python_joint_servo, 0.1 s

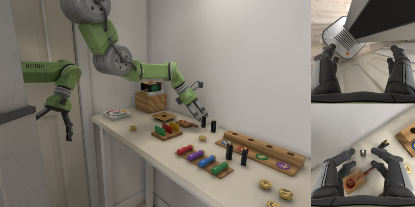R joints 23 1 15 69 -8 -70 160, 498 -480 61, 25 -53 -81, -90 -43 0, 37, tips 18 -26 147, 18 27 147, -18 28 147, -18 -27 147. L joints -46 -21 7 101 148 141 135, 115 30 50, -53 2 -85, -65 64 42, 126, tips 18 74 147, 18 -74 147, -18 -74 147, -18 74 147. Torso joints 841. Base. Camera -425 -572 370, 91 31 -27, 32 -95 1
right.servo_j([0.396, 0.014, 0.261, 1.209, -0.141, -1.222, 2.794])
right.gripper.move(0.037)
right.move_thumb(0.018, -0.026, 0.147)
right.move_index(0.018, 0.027, 0.147)
right.move_middle(-0.018, 0.028, 0.147)
right.move_ring(-0.018, -0.027, 0.147)
left.servo_j([-0.802, -0.359, 0.118, 1.755, 2.588, 2.454, 2.354])
left.gripper.move(0.126)
left.move_thumb(0.018, 0.074, 0.147)
left.move_index(0.018, -0.074, 0.147)
left.move_middle(-0.018, -0.074, 0.147)
left.move_ring(-0.018, 0.074, 0.147)
torso.move(0.841)
base.move(0.000, 0.000, 0.000)

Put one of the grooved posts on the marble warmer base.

right.servo_j([0.397, 0.037, 0.232, 1.167, -0.173, -1.167, 2.803])
right.gripper.move(0.013)
right.move_thumb(0.018, -0.013, 0.147)
right.move_index(0.018, 0.014, 0.147)
right.move_middle(-0.018, 0.016, 0.147)
right.move_ring(-0.018, -0.014, 0.147)
